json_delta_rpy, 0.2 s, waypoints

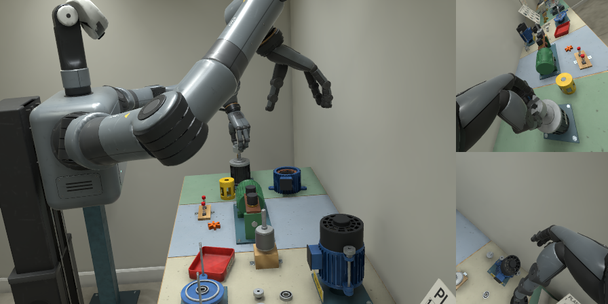R 541 -180 478, 0 0 -100, 100 0 0, 96, tips 17 -13 122, 29 106 123, 6 107 125, -18 107 121. L 526 568 173, -1 1 -100, -34 94 1, 36, tips 17 -21 123, 26 -74 124, 6 -73 124, -14 -43 56. Camera 260 -1090 668, 13 95 -30, 99 -15 -7

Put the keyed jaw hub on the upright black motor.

{"right": {"position": {"x": -0.3, "y": -0.2, "z": 0.2}, "rotation": {"roll": 0.0, "pitch": 0.0, "yaw": -0.1}}, "left": {"position": {"x": -0.2, "y": 0.3, "z": -0.5}, "rotation": {"roll": -0.8, "pitch": -0.1, "yaw": -0.5}, "grip": 0.22, "thumb": {"thumb_x": 1.4, "thumb_y": -9.8, "thumb_z": -1.9}, "index": {"index_x": -0.9, "index_y": 6.3, "index_z": -1.0}, "middle": {"middle_x": 0.0, "middle_y": 3.5, "middle_z": -0.8}, "ring": {"ring_x": 0.1, "ring_y": 0.0, "ring_z": -0.1}}}
